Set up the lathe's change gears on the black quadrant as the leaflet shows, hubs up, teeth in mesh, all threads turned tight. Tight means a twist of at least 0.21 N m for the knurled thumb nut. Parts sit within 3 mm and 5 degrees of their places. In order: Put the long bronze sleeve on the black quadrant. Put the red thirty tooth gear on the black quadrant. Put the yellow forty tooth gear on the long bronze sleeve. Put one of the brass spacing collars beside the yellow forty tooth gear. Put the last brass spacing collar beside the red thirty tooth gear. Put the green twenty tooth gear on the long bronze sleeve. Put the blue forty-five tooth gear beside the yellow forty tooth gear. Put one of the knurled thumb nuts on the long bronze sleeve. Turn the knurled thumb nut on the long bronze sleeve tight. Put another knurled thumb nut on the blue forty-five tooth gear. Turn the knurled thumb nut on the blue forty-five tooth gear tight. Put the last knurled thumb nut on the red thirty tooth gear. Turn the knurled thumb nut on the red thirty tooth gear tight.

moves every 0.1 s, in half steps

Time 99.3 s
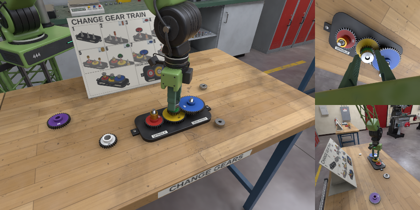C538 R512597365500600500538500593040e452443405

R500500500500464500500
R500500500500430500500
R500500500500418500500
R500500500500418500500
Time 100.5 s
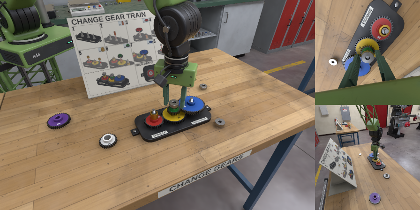C538 R512597365500600500403500524040e452443405

R500500500500416500500
R500500500500418500500
R500500500500418500500
R500500500500418500500
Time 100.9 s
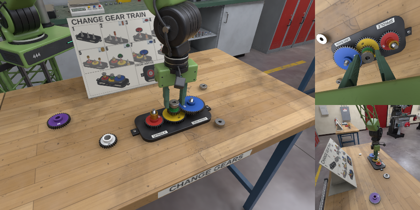C538 R512597365500600500407500463040e452443405

R500500500500418500500
R500500500500416500500
R500500500500416500500
R500500500500418500500
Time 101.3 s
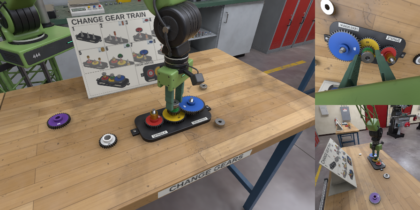C538 R512597365500600500446500416040e452443405

R500500500498418501500
R500500500498418501500
R501500502500418500500
R500500500500416500500
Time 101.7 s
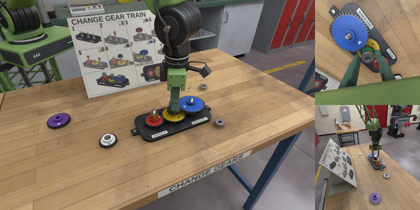C538 R512597366500600500505500400040e453443405

R500500500500416500500
R500500500500418500500
R500500500500418500500
R500500500500418500500
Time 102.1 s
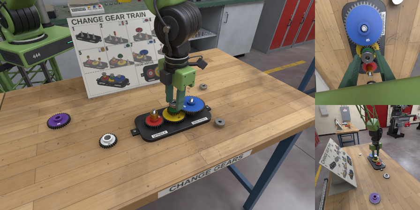C538 R512597366500600500556500417040e452443405

R500500500500418500500
R500500500500416500500
R500500500500416500500
R500500500500418500500
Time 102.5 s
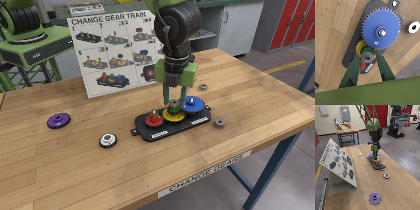C538 R512597366500600500596500472040e452443405

R500500500500418500500
R500500500500428500500
R500500500500458500500
hold
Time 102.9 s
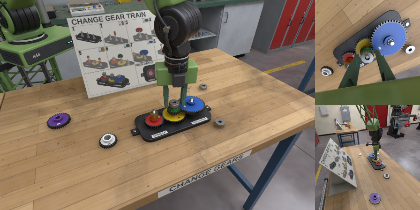C538 R512597366500600500599500514040e452443405

hold
R500500500500500500460
hold
R500502500
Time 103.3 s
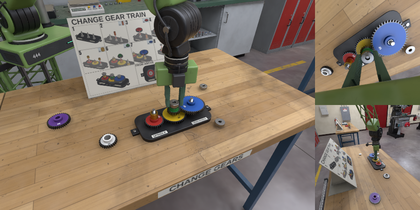C538 R512598366500600500599500514030e452443405

hold
hold
hold
R502500499500534500500
R502500499500570500500
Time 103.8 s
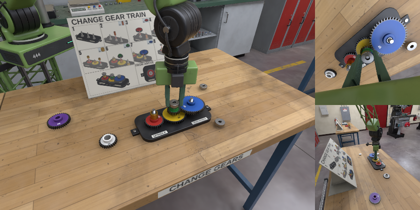C538 R512598366500600500600500497030e453443405

R502500499500584500500
R502500499500584500500
R502500499500584500500
R502500499500584500500
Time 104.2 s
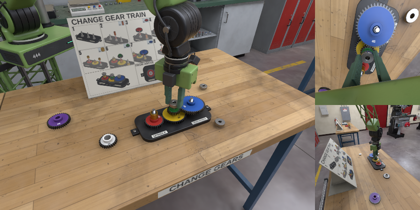C538 R512598366500600500580500440030e453443405

R502500499500584500500
R502500499500584500500
R502500499500584500500
R502500499500584500500
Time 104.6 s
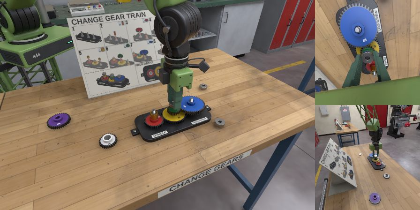C538 R512598366500600500530500405030e453443405

R500500500500584500500
R500500500500584500500
R500500500500584500500
R502500499500584500500
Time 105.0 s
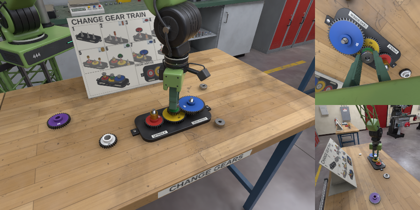C538 R512598366500600500476500403030e453443405

R500500500500584500500
R502500499500582500500
R500500500500582500500
R502500499500584500500
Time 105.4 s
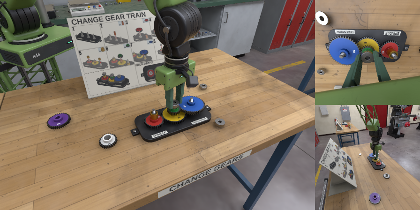C538 R512598366500600500419500441030e453443405

R502500499500584500500
R502500499500582500500
R502500499500582500500
R502500499500584500500
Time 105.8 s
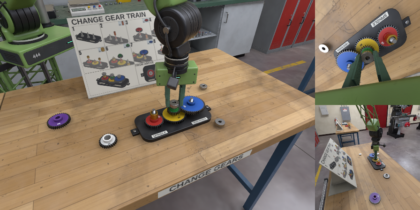C538 R512598366500600501400500499030e453443405

R502500499499584498500
R503500501499582498500
R501500502500582500500
R501500502500584500500
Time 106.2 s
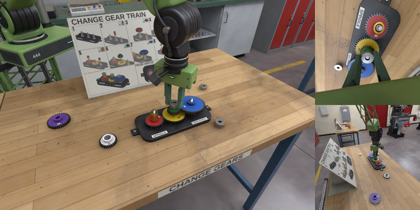C538 R512598366500600500417500556030e453443405

R503500501500586500500
R502500499500586500500
R502500499500568500500
R502500499500536500500
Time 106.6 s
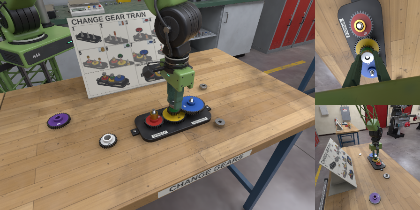C538 R512598366500600500457500590030e453443405

hold
hold
R500500500499534498500
R500500500499568498500
